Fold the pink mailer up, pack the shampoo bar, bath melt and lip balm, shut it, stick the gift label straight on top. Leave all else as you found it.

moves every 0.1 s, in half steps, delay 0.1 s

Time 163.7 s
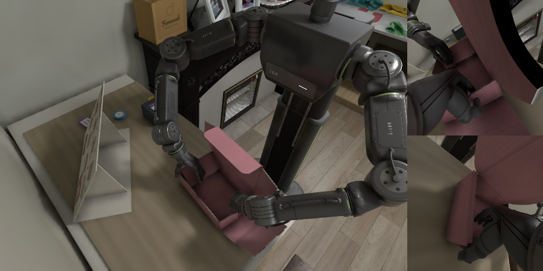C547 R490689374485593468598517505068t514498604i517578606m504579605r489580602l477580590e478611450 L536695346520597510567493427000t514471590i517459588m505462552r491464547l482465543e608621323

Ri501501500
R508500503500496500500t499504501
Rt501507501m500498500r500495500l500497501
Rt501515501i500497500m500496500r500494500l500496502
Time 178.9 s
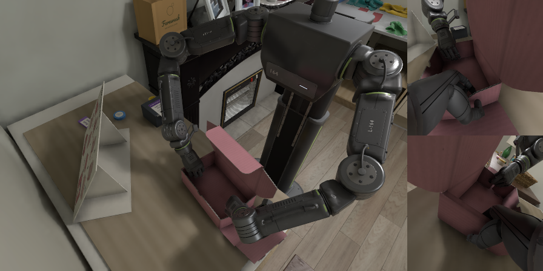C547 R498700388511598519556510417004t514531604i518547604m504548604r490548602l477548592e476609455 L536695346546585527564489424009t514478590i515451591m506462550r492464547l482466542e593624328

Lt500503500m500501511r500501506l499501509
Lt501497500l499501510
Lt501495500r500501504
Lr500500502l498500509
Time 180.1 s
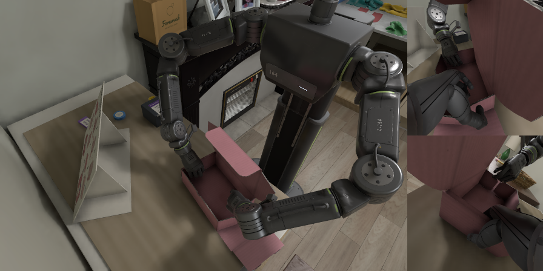C547 R498699388514597518556507418004t514532604i518548605m504549605r490548602l477548592e476610457 L537683345542587526564492424025t513487590i513435591m506463563r492466555l482467552e601615322

L497450479490504548500l501500498
L498456477489504550500
L499460476489504550500l500500499
R503506507 L505462467489500550500
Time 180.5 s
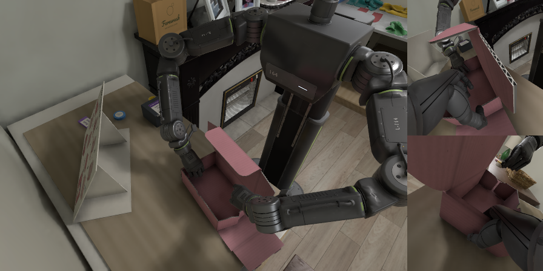C547 R498699388514597518556507418004t514532604i517548605m503549604r489548602l477548592e476610457 L535675341519596520563504423025t513487590i513435591m506463563r492466555l482467550e611612319

L511466457491496551500
L526472434492488545500
L546484411498478537500
L563494388501470527500
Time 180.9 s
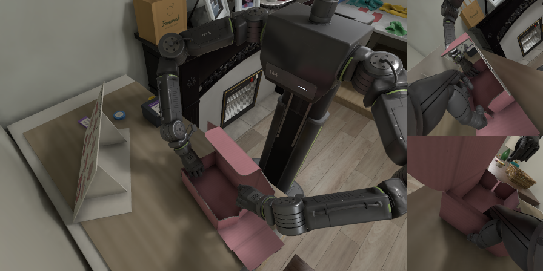C547 R498699388514597518556507418004t513532604i517548605m503549604r489548602l477548592e476610457 L536670334493598516563517424025t513487590i513435591m506463563r492466555l482468550e624612319

L575504377507464519500
L580508373507460514500t500499500i500501500e569500511
L583512375508458510500t500495500i501505499m500500498r500500499l500499499e559498512
L576520397502460504500t500499500i500502500m500500499r500501500e550494511
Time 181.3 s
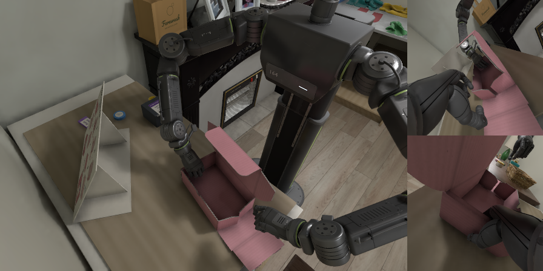C547 R498699388514597518556507418004t513532604i517548605m503549604r489548602l477548592e476610457 L547670315480596517573526437025t513486590i513435591m506463563r492466555l482468550e637612321

L563530429495462492500t501495499i501505499m500500498r500500499l501500498e542488508
L544532462492470487500t500502500i500498501m500500501r500500501l501500500
L524522485493480488500
Ll500500501
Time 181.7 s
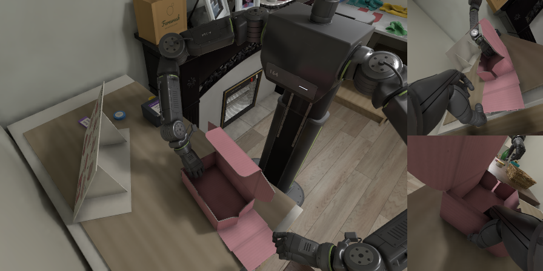C547 R498699388514597518556507418004t513532604i517548605m503549604r489548602l477548592e476610457 L556674303479597512585524452020t514484590i514438591m506464562r492466555l482467549e642611322

hold
hold
hold
hold
hold
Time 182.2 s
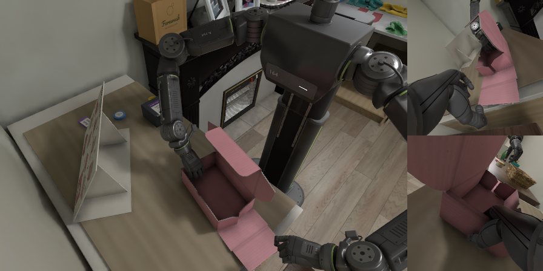C547 R498699388514597518556507418004t513532604i517548605m503549604r489548602l477548592e476610457 L557675303481598510586522454024t513486590i514436592m506463562r492466556l482467550e643610322

L500498504
L498498506
hold
Rt502526487i499485493r501497499
L500498504
hold
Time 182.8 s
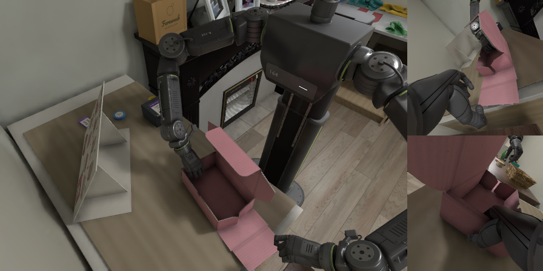C547 R498699388514597518556507418004t513532604i514548604m503549604r489549602l477548592e476610457 L557675303481598510586522454024t513486590i514436592m506463562r492466556l482467550e643610322

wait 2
Lt500500501i500499501
Lt500504507i500494508m499499510r500501504l500501501
Lt501512513i501485513m498490528r499499521l501503511
Lt500520512i502480511m498465540r497478542l499492532
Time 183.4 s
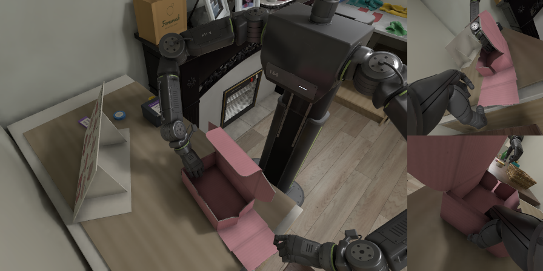C547 R498699388514597518556507418004t512532604i514548604m503549604r490548602l477548592e476610457 L557675304481598510586522454038t514493600i514424603m504460582r491468568l483470556e643610322

Lt501520506i504485505m499454532r497451542l495465539
Lt499513501m500461515r499450525l493447525
Lt499506499i502496499m500479502r500463505
Ri503484493 Lm500488499r501484498l499476496
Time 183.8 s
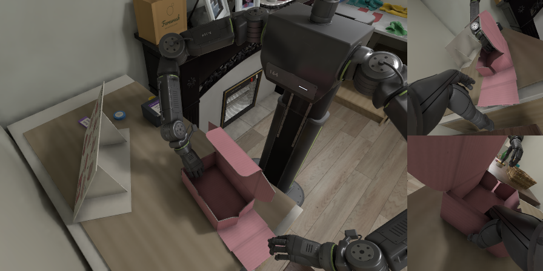C547 R498699388514597518556507418004t512532604i514548604m503549604r490548602l477548592e476610457 L557675304481598510586522454081t513509604i517413605m504417606r489418603l476423590e643610322

Lr500492499l500491497
Lm500496500l500496498
Ri499486494 L501498503t500501500l500497498
Lm500501500
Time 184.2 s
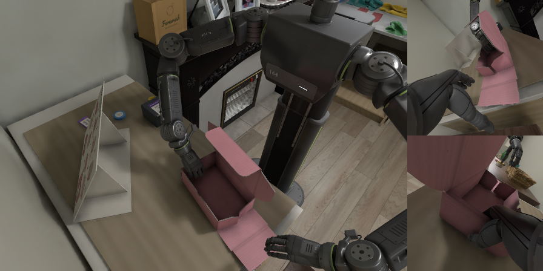C547 R498699388514597518556507417004t513532604i519548605m503549604r490548602l477548592e476610457 L557675304481598510586522454081t513510603i517411604m503410605r490410602l477415587e643610322

Li499500500m500517499r500507501l500499499
Li497500500m500537488r500531496l501518505
Li496500500m501547469r501552476l504543495
Lm502536463r502547455l505550472
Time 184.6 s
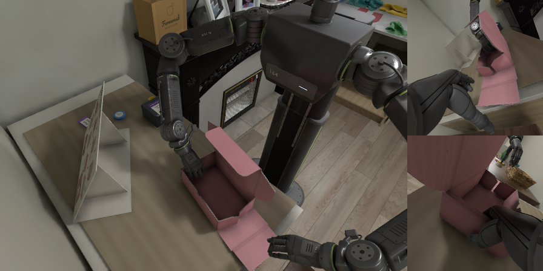C547 R498699388514597518556507417004t513532604i519548605m503549604r490548602l477548592e476610457 L557675304481598510586522454066t513511603i514411604m504454585r491453590l480448592e643610322

Li498500500m501517472r502525458l503532458
Lr501505476l501510468
Lm500501494l500499488
Lt500499500i500501500m500500496r500500498l501499496
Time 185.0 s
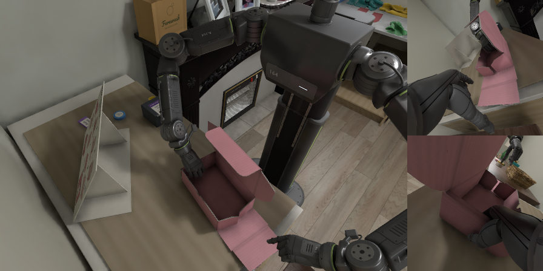C547 R498699388514597518556507417004t513532604i519548605m503549604r490548602l477548592e476610457 L557675304481598510586522454061t513511603i513411604m505464565r492466557l482468553e643610322

R500504504502498497500 L496506507500506500500t500494501i500506501l500499497
R493502503502494497500 L491516513500516500500t500491500i500510498
R485502497502490497500 L484528521502526501500t500488495i500515490
R472502492502484497500 L482534524501532503500t500486488i500514487
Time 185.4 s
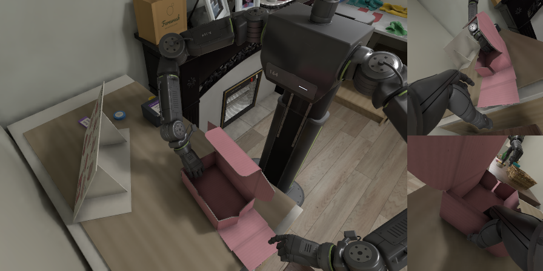C547 R497699388514597519558508419004t514532604i519548605m503549604r490548602l477548592e476611456 L556677305481598511583522449046t513501603i513423602m505463562r492466556l482467550e641612321

R464502486502480497500i498485493 L478542526501534503500t500489487i500511489
R460502484502478497500 L480548527501534503500t500490491i500503495
R467504485502480497500 L481558526498532499500t500497496i500503499
R472506489502482497500 L483568522496524495500t500497499
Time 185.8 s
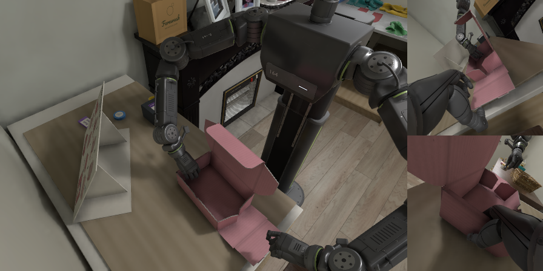C547 R492699386512597520566507425004t514532604i520548605m503549604r490548602l477548592e478614453 L553684309482597515573523435028t513488591i513433591m505463562r492466556l482467550e633617321

R481506492 L487568516493516493500t500497500i500502500
R488506497501492498500 L492560512493508493500t500493499i501505499m501500498r500500498l501500498
L496544507t500499500i500502500m501500500r500500499l501500500
Li500499500r500499500
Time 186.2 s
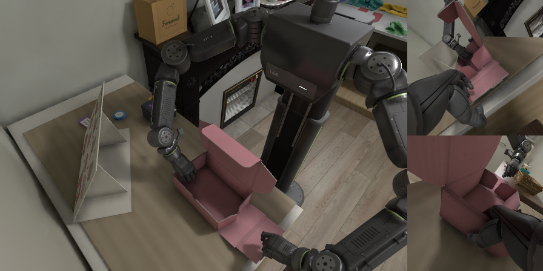C547 R489699384511597520570507429004t514532604i520548605m503549604r490548602l477548592e479615451 L552694311487598513569519430022t513484590i514437591m506463562r492466555l482467549e626622322

L499510502497500498500m500500501r500500501l500500501
hold
hold
hold
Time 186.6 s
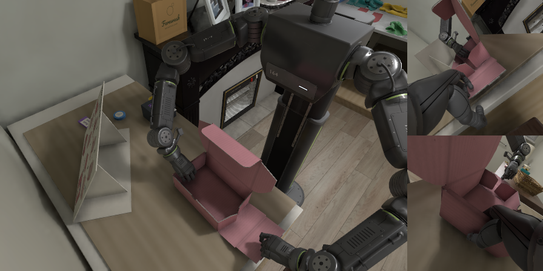C547 R489699384511597520570507429004t514532604i520548605m503548604r490548602l477548592e479615451 L552695310487598512569518430025t513486591i513434591m505463562r492466556l482467550e626623322

hold
L499502502502500501500
L493514503511504509500
Ri497484493r500498500 L486526507520506517500
L474528521524504522500
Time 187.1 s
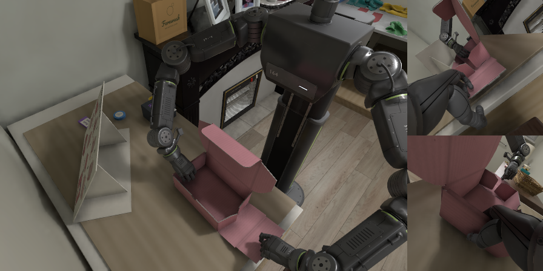C547 R489699384511597520570507429004t514532604i520548605m503548604r490548602l477548592e479615451 L551697311484597517567523429025t513487591i513434591m505463562r492466556l482467550e624625323

L464516537522502521500e463534517
L457490548
Ri496484492r500497499 L454464553508500510500
R501506503 L456438553
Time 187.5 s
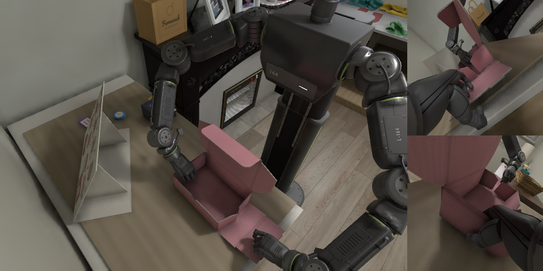C547 R489699384511597520570507429004t514532604i519548605m503548604r489548602l478548592e479615451 L545697317476594526564535432025t513487591i513434591m505463562r492466556l482467550e620628325

L459420549501500503500
L459412549
L456412553
L452418559e498464484
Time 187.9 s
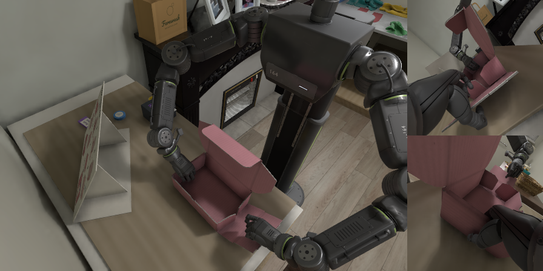C547 R489699384511597520570507429004t513532604i514548604m503548604r489548602l477548592e479615451 L538685324475593526564536432025t513487591i513434591m505463562r492466556l482467550e624623323

L446428565
L443438570
L439450572
L444462568
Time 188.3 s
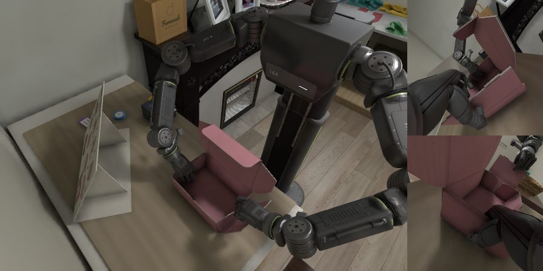C547 R489699384511597520570507429004t513532604i514548604m503548604r489548602l477548592e479615451 L530675334475593526564536432026t513487591i513434591m505463562r492466556l482467550e622619321

L453472558t500500499
L485476519498500499500
L519476481498500496500e512480493
L551474443494496494500t501499499e541468491
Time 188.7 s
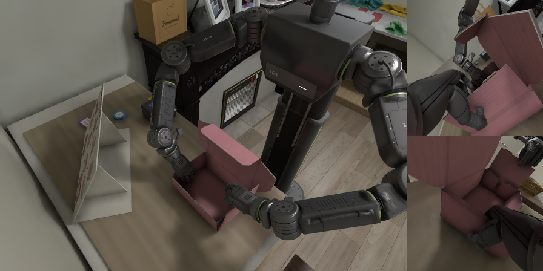C547 R489699384511597520570507429004t513532604i514548604m503548604r489548602l477548592e479615451 L526670338476594525564535431026t513487590i513434591m505463562r492466556l482467550e619618321

L574474419494492494500e558466492
L591486404496480495500t502499500e580468497
L601498396498468496500
L607508390499458497500t501500500
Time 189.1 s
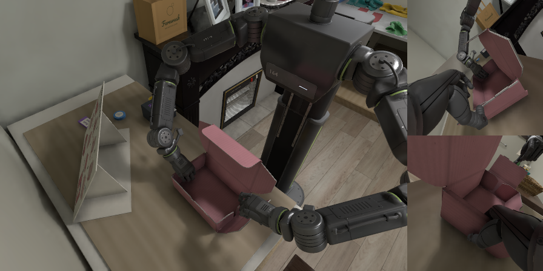C547 R489699384511597520570507429004t513532604i514548604m503548604r489548602l477548592e479615451 L538668326476595521570532436025t515486590i513434591m505463562r492466556l482467550e630613320

L607512390498454499500t499500500
L596512403500458500500t498500500
L579512422500464500500
L553508448
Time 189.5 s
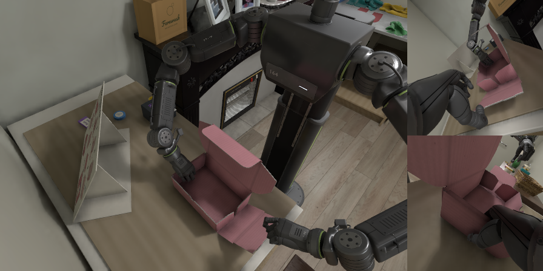C547 R489699384511597520570507429004t513532604i514548604m503548604r489548602l477548592e479615451 L553670310472595515583532453025t514486590i513434591m505463562r492466556l482467550e644611322

hold
L511500490498494499500
Rt501526487i503484492r500497499
hold
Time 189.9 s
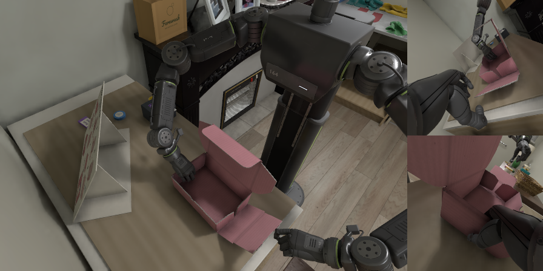C547 R489699384511597520570507429004t513532604i514548604m503548604r489548602l477548592e479615451 L556671306472595513585531458025t513486590i513434591m505463562r492466556l482467550e647610323

hold
hold
Lt500502504i500498505m500500504r500500501
Lt501507510i500490511m499498517r500502510l500501503
Lt500515513i502482512m498480535r498490534l501500521
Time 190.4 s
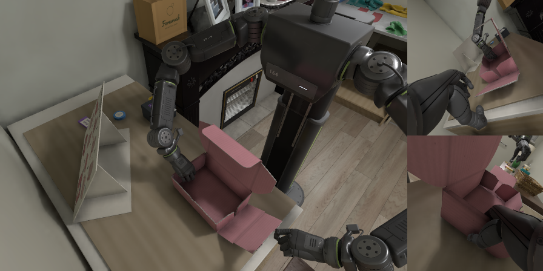C547 R489699384511597520570507429004t513532604i514548604m503548604r489548602l477548592e479615451 L556671306472595513585531458029t514489594i513431597m505464568r492467558l482467551e647610323

Lt500521510i503481508m498454538r497461545l498480539
Lt501517504i504488503m499455525r497446535l493451534
Lt499510500m500466508r499453514l493449516
Li502499500m500484500r501479500l497467499
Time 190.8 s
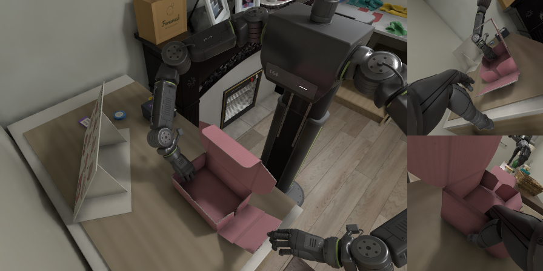C547 R489699384511597520570507429004t513532604i514548604m503548604r489548602l477548592e479615451 L556671306472595513585531458081t514510604i517412604m503418606r489420604l477428592e647610323

Lr501490498l500486495
Lt499498501i500503501m500504500r500500499l501510502
L502508501499496494500t500492501i500509501m500511500r500506499l500509504
L505516503495492490500t500489501i500512501m500512500r500511500l500511503
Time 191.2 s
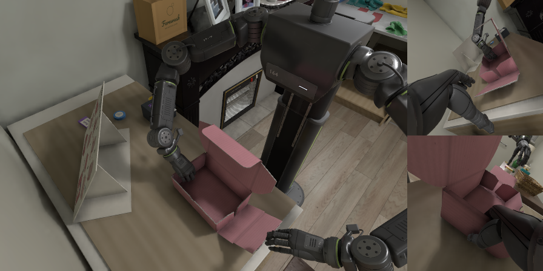C547 R489699384511597520570507429004t513532604i514548604m503548604r489548602l477548592e479615451 L556671306472595513586531459080t513509604i517416606m503417605r489415602l477426592e647610323

L508524503494488484500t500488501i500510500m500512500r500512500
L508524503494486484500i500509499m500511500r500512500l500502499
L505518503494488487500i500509500m500505500r500506500l500501499
Lt500497498i500504500m500504500r500505500l500501500
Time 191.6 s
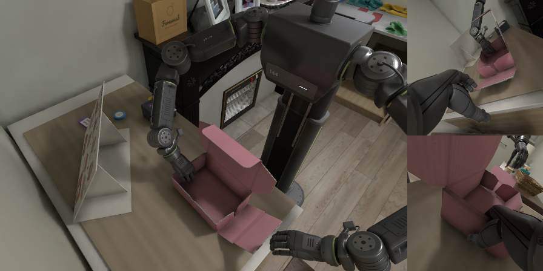C547 R489699384511597520570507429004t513532604i514548604m503548604r489548602l477548592e479615451 L557675306480598508591522464053t513496605i517430605m503430605r490429602l477430591e647609323

Lt500493499i500503500m500502500r500503500
Lt500497500i500503500m500504500r500504500l500502500
Li500502500m500502500r500502500
Lt500496500i500502500r500502500l500501500
Lt500489499i500505499m500502499r500501500
